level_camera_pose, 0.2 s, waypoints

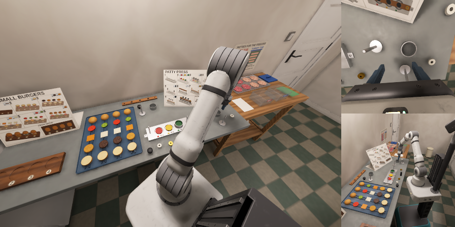R 346 588 587, 0 100 0, 94 0 34, 76. Base. Head -43 47. Camera 690, 0 73 68, 100 0 0
R587647397500600500594500534076 B500500500 E500500

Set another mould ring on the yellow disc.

R594654408500600501594500535076
